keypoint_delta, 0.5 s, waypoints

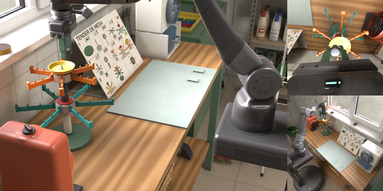R -253 524 1227, 0 100 0, -21 0 -98, 30. Base. Camera 859, 0 49 87, 100 -1 0

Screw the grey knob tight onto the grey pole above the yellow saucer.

R482504485495499470509499529 B499499500
